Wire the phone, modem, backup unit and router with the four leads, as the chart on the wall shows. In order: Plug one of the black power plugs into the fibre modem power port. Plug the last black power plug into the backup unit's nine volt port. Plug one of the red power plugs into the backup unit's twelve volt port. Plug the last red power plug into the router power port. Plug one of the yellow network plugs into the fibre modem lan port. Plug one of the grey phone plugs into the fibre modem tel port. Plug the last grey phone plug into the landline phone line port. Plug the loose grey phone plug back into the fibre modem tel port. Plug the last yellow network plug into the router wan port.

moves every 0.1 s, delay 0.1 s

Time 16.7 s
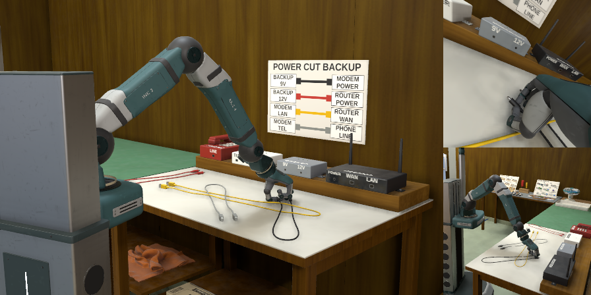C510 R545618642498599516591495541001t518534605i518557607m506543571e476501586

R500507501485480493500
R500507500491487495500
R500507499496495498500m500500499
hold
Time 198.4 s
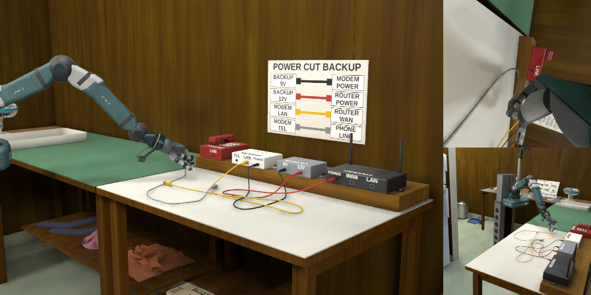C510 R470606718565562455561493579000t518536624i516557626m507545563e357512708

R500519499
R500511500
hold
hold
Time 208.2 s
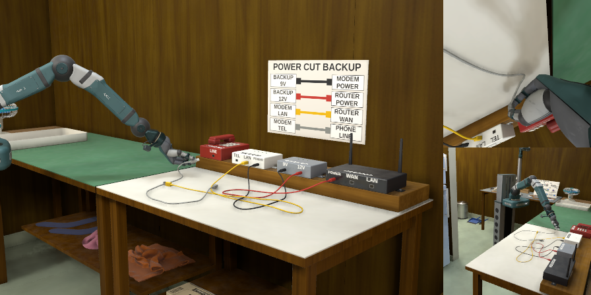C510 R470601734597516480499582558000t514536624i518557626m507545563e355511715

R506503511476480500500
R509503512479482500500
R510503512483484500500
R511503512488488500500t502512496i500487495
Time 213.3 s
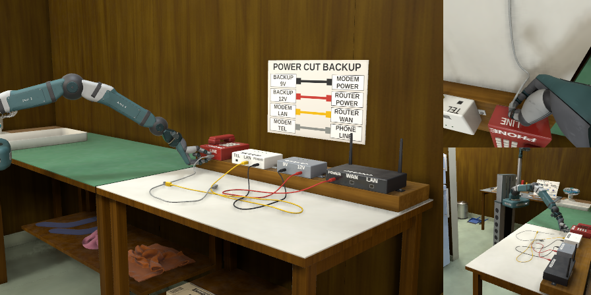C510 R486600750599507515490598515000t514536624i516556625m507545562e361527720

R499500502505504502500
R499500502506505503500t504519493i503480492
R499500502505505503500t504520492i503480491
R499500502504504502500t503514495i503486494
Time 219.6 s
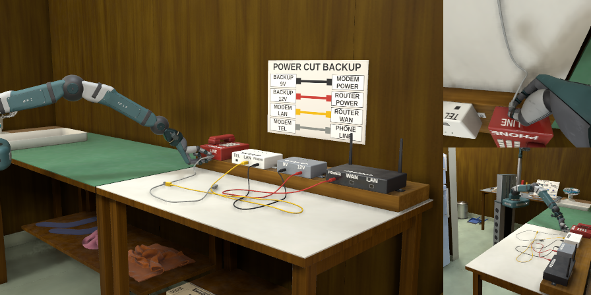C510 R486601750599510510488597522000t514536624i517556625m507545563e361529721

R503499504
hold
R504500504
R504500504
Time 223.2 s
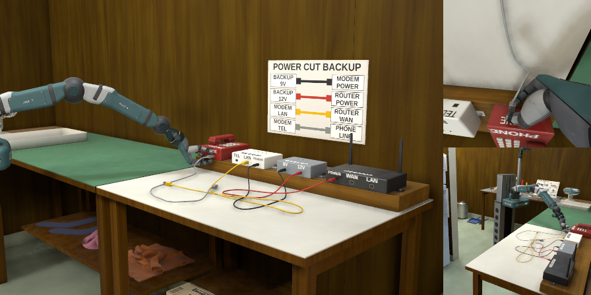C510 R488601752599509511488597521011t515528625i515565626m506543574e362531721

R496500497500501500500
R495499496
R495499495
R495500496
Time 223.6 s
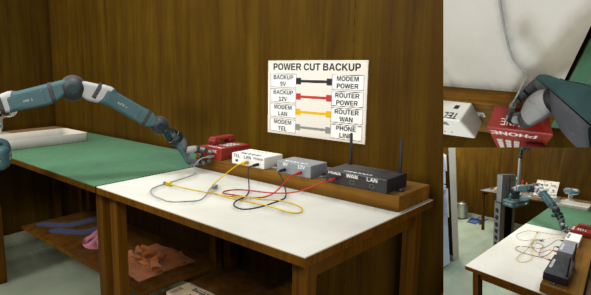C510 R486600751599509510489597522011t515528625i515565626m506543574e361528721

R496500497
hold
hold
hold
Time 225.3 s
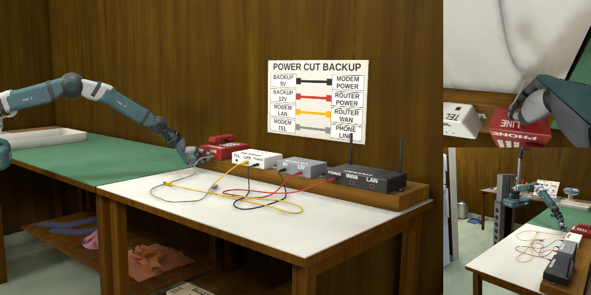C510 R485601750599509510489597522000t515536625i516556626m506544568e361527720

Rt503521492i504479491m500500497
Rt504532485i506470484m500500497
Rt505533484i507468483m500500497
R501499501t505533484i507468482
R502499502m500501498
R503499503m500501498
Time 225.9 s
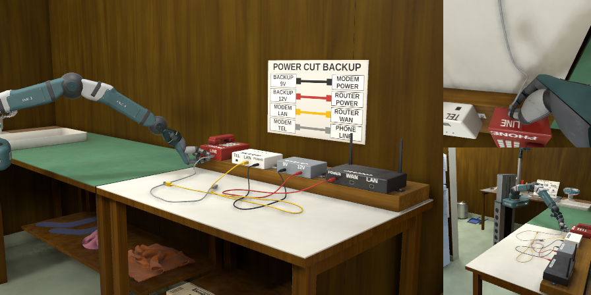C510 R485600750599510510488597522000t515537624i516556626m507544565e361527720

R503498505
R504498506
R505498506
R506498507
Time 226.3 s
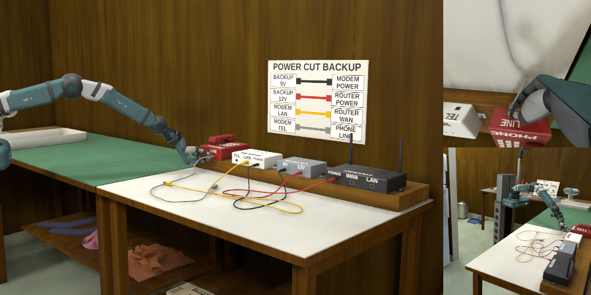C510 R485600750599510510488597522000t515537624i516556626m507545563e361528720

R506498508500499499500
R507497508
R507497508
hold
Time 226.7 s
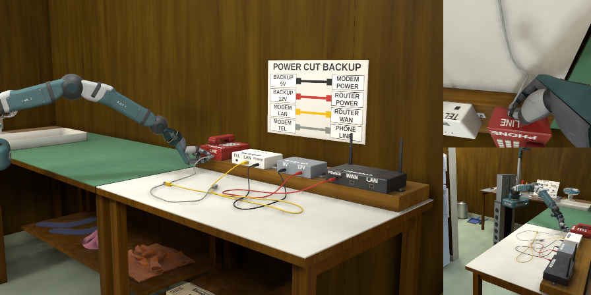C510 R485600750599510510488597521000t516537624i516556625m507545563e361528721

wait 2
R506497506
R506497504
R506497503
R506497503
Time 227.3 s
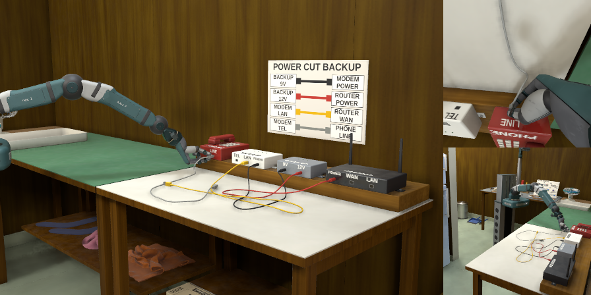C510 R485600750599510510488597521000t516537624i516556626m507545563e361528721

R507497504
R508497506
R509497507
R509498506501500500500
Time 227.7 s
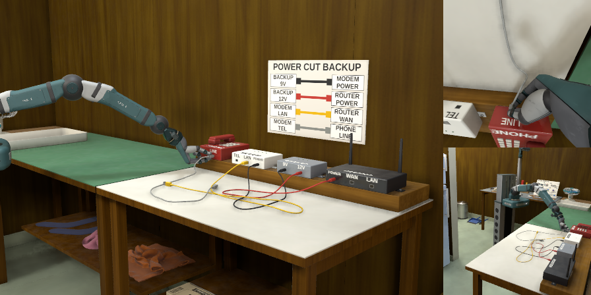C510 R487600751599510510488597521000t516537624i516556625m507545563e361529721

hold
R506497505
R506497505
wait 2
R503499502
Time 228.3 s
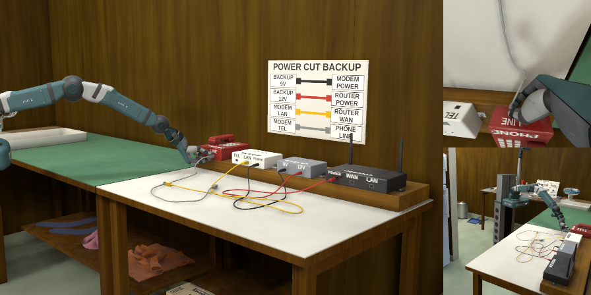C510 R487600751599511510488597522000t516537624i516556625m507545563e361529721

R500500500500500499500t503525489i505475488
R500500500t501509497i502491497
Rt500499500i500501500
Rt501497500i500503500
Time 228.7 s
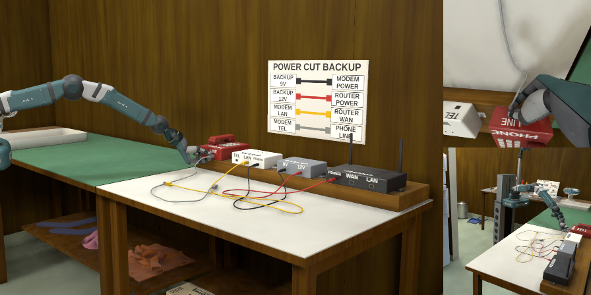C510 R486600751599510510488597522001t516535624i517557626m507545563e361528721

Rt500496500i499505500
Rt500492500i499508500m500499505
Rt500494500i499508500m500499504
Rt499497500i499504500m500499508
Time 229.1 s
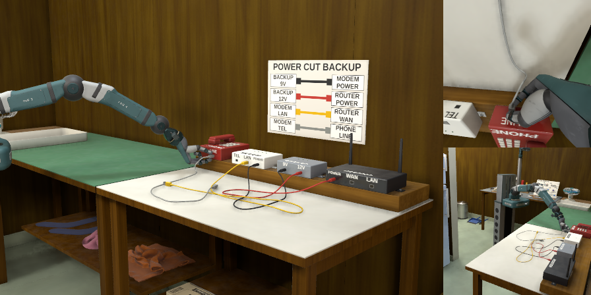C510 R486600751599510510488597522011t516528624i515565626m507544566e361528721

hold
Rm500501504
R498500499m500500502
R487498497m500500502
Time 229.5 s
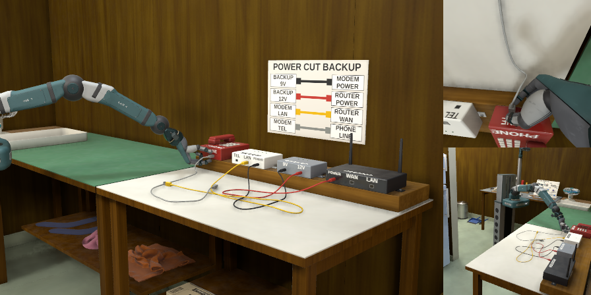C510 R486600751599510510488597522012t515528624i515566626m507544572e361528721

R474494495
R463486491501501500500m499500502
R458482487504503501500
R463483493512510503500
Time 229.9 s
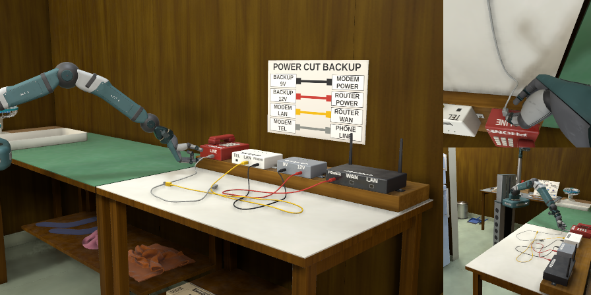C510 R473596747599510508489596524012t515528624i515566626m506543574e354511719

R471487502521516504500
R478491509525519505500
R482493510526519506500
R484494512526519507500
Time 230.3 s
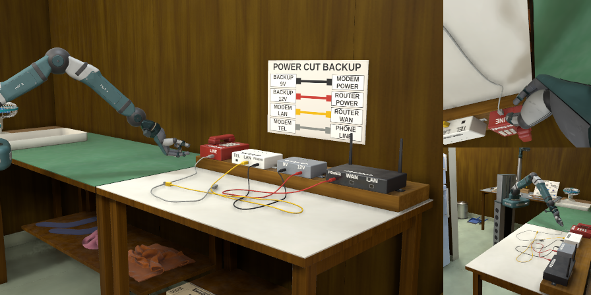C510 R462592748598517488493582557012t515528624i515566626m506543574e348502720

R485494513526519507500
R486494513527519507500
R486495513527519507500
R487495513526518507500
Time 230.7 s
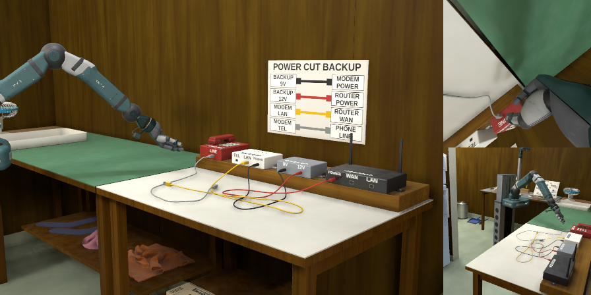C510 R456590753590534472505554584012t515528624i515566626m506543574e344499721

R488495512526518507500
R488495512526518508500
R488495512527518508500
R488496512527518508500
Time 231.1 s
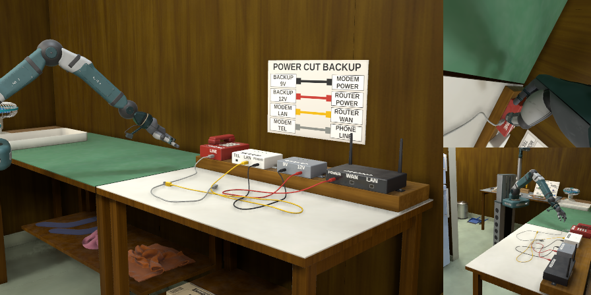C510 R450589757577555467525522594012t515528624i515566626m506543574e341495721

R489496511527518508500
R489495511527517508500
R489496511527517509500
R489496510527517509500
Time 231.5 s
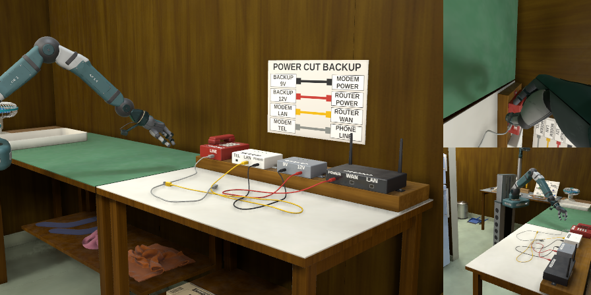C510 R445588762561575475548490587012t515528624i515566626m506543574e339493722

R489497510527517509500
R489497509527517509500
R489497509527516509500
R489497509527516509500
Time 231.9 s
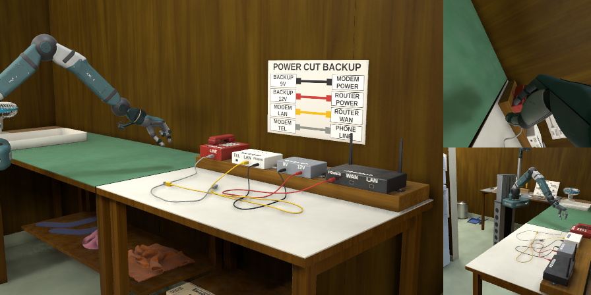C510 R440587766546588494569468565012t515528624i515566626m506543574e337491721

R489498509527516509500
R489498509527516509500
R489499508528515510500
R489498508528515510500
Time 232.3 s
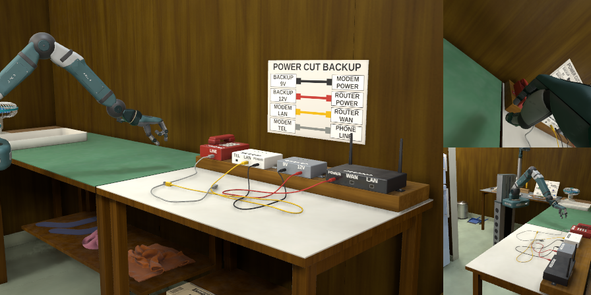C510 R435586771536591521585459532012t515528624i515566626m506543574e335490721

R489499508528515510500
R488500508528514510500
R488500509528514510500
R488500509528513511500
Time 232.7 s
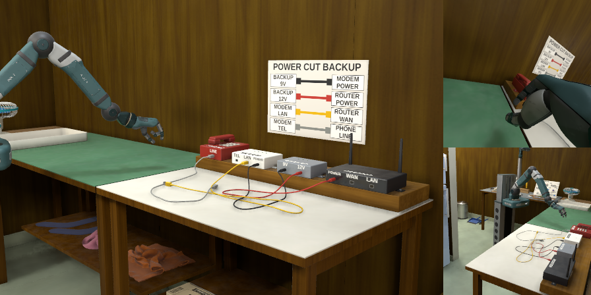C510 R430586776530581549594466498012t515528624i515566626m506543574e334489722

R488500509528513511500
R489500508525511509500
R491501506520509508500
R494501505515506506500
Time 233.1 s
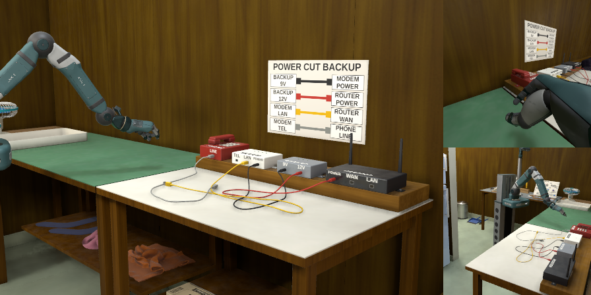C510 R426585780530564571595485473012t515528624i515566626m506543574e333489723

R495501503510504504500
R497500502505502502500
hold
hold
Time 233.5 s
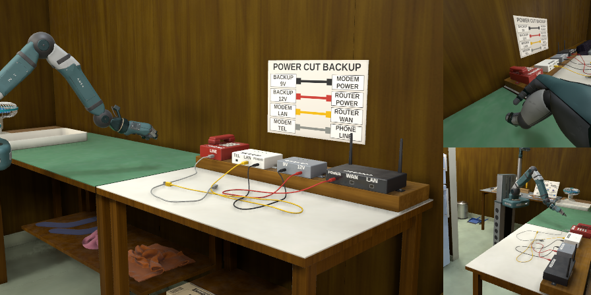C510 R424585781530558575595491469012t515528624i515566626m506543574e333489724

R500500500500500500500
hold
B500500496
B500500488
B500500479
R501500499 B500500470
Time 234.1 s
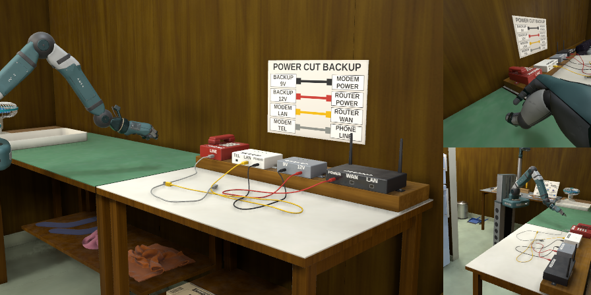C510 R426585777532558575594491467012t515528624i515566626m506543574e334489722

B500500462
B500500454
R500500499 B500500448
B500500441
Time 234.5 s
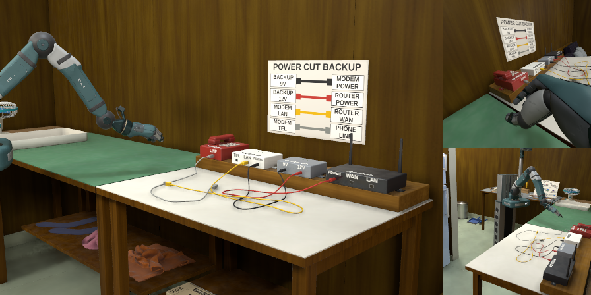C510 R435585759540558571589491456012t515528624i515566626m506543574e338489713

B500500434
R501500499 B500500428
B500500424
B500500420
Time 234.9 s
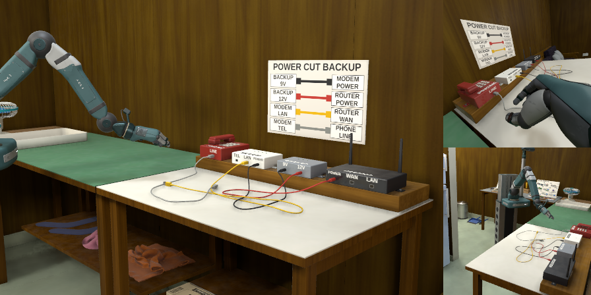C510 R445585725553558561579491440012t515528624i515566626m506543574e341489699

B500500417
B500500415
B500500414
B500500413
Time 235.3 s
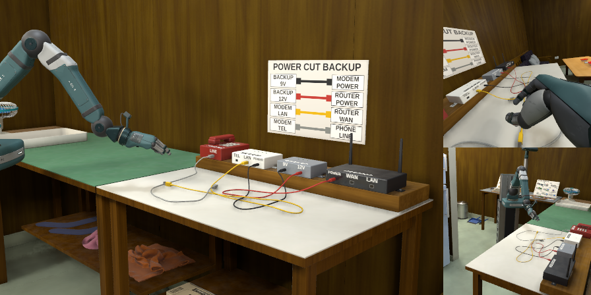C510 R448585682566558547562491422012t515528624i515566626m506543574e341489681

B500500413
B500500415
B500500417
B500500420
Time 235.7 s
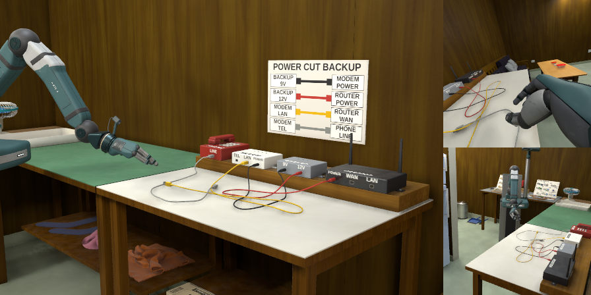C510 R440585638576558529541491409012t515528624i515566626m506543574e336489664

B500500424
B500500429
B500500434
B500500441
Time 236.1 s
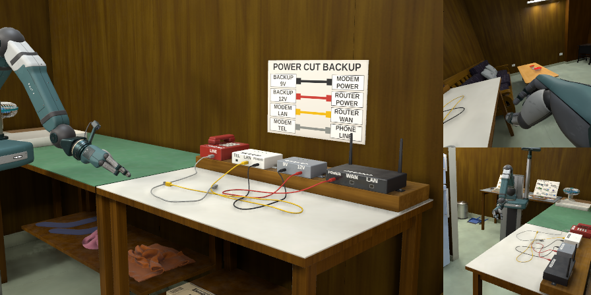C510 R425585602580558512521491403012t515528624i515566626m506543574e329489651

B500500449
R500499500 B500500456
B500500463
R500500501 B500500471
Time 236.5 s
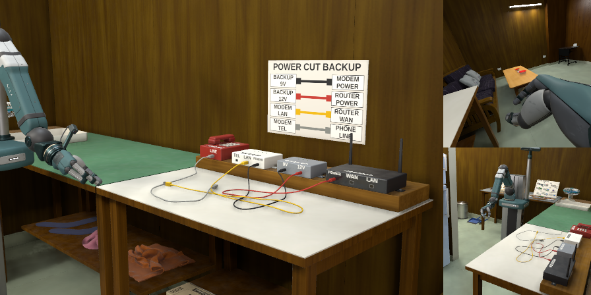C510 R410585581581558500507491401012t515528624i515566626m506543574e323489643

B500500480
B500500489
R501500500 B502500496
B507500500
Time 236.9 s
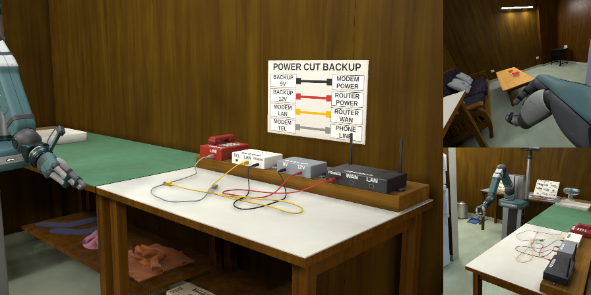C510 R404585574581558496502491400012t515528624i515566626m506543574e321489641

R500500500 B514500501
B523500501
B531500500
B539500500
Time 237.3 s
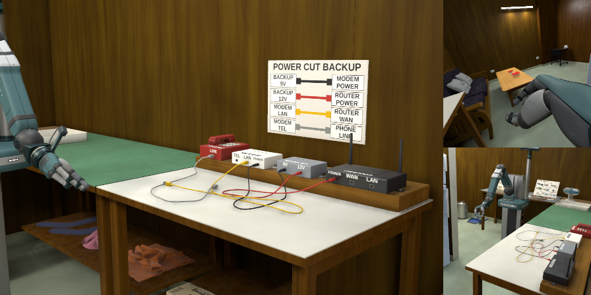C510 R409585570581558496502491400012t515528624i515566626m506543574e327489635

B546500500
B553500500
B559500499
B564500499
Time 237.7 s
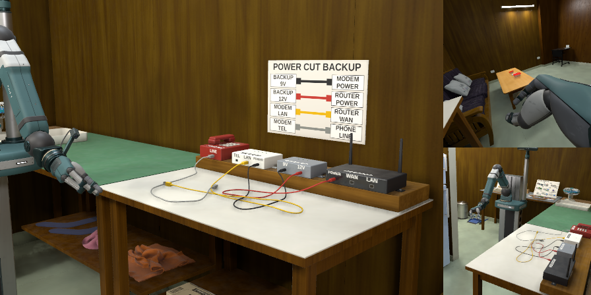C510 R423585555581558496502491400012t515528624i515566626m506543574e342489620

B568500500
B571500500
B573500500
B574500499
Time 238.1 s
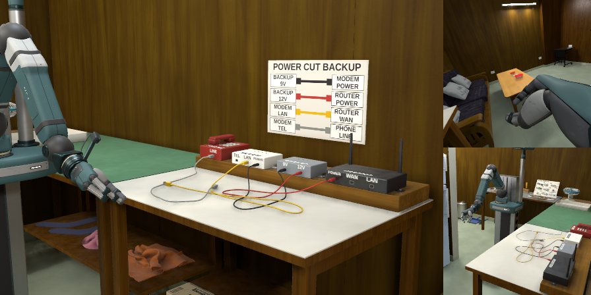C510 R443585535581558496502491400012t515528624i515566626m506543574e363489599

B574500499
B573500499
B572500500
B570500500
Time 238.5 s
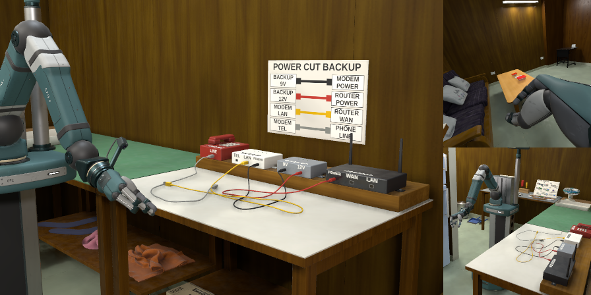C510 R465585513581558496502491400012t515528624i515566626m506543574e384489577

B566500500
B561500499
B556500499
B550500499
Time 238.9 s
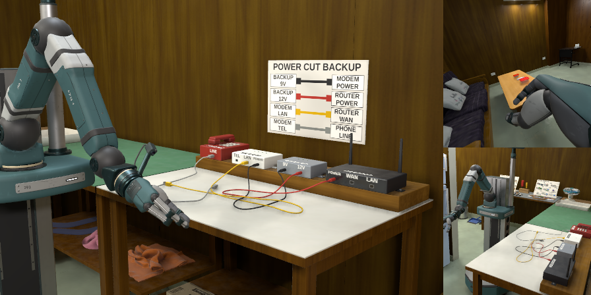C510 R483585494581558496501491400012t515528624i515566626m506543574e402489559

R500500500 B543500500
B535500500
B527500500
B519500500
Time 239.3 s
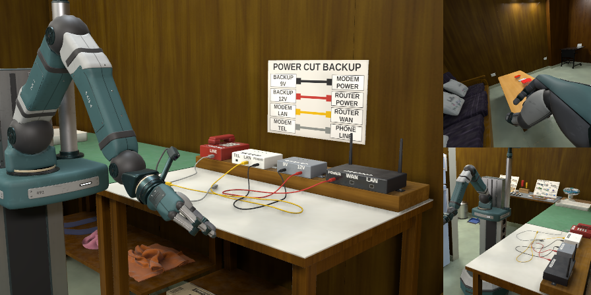C510 R496585481581558496501491400012t515528624i515566626m506543574e413489548

B511500500
B504500496
B500500483
B499500465
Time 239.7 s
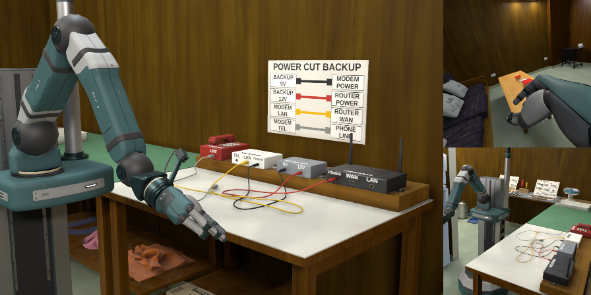C510 R497585478581558495501491400012t515528624i515566626m506543574e414489545

R499500498 B500500450
B500500446
B500500453
B500500469
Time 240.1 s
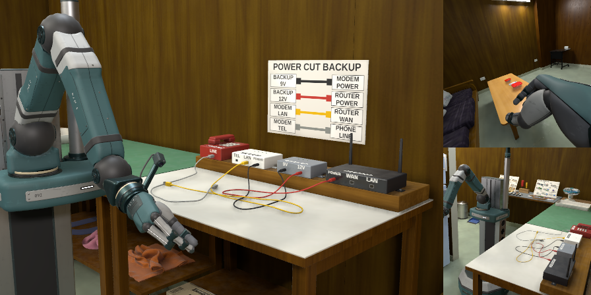C510 R479585460580558484487491401012t515528624i515566626m506543574e406489538

R500500501
R501500501
hold
hold
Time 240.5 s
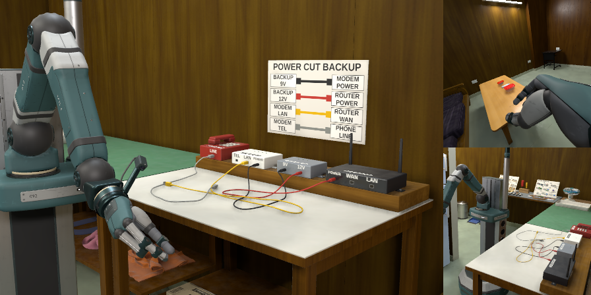C510 R475585456579558481483491402012t515528624i515566626m506543574e405489537

hold
R501500513500498500500
R503501528500497500500
R505501543500495500500
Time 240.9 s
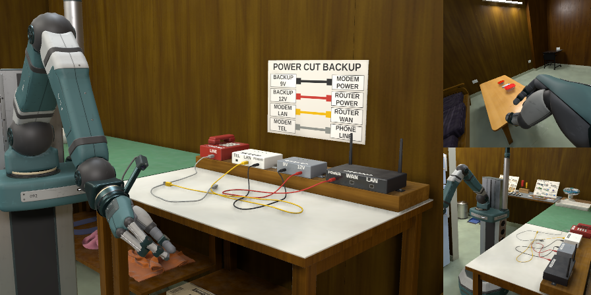C510 R475585460579558483485491402012t515528624i515566626m506543574e405488539

R506502551500493500500
R507503560500491500500
R508503564500490500500
R509503566500489500500
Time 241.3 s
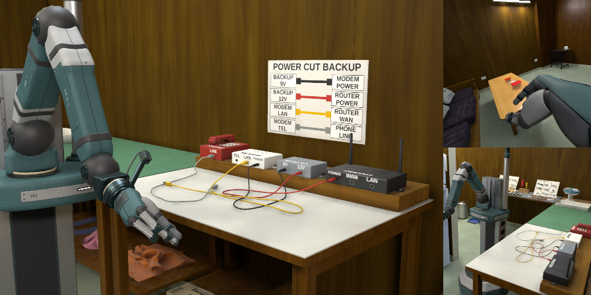C510 R477586482581558491495491401012t515528624i515566626m506543574e405483548

R510503567501489500500
R510502568501488500500
R510502568500487500500
R510503568500486500500
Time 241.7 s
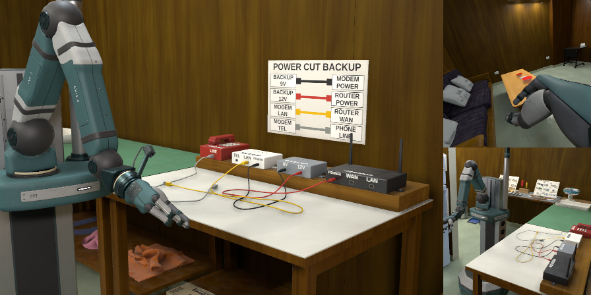C510 R480587509581558503511491401012t515528624i515566626m506543574e406480557

R512503567501486500500
R518503566501485500500
R523503565501484500500
R524503566500484500500
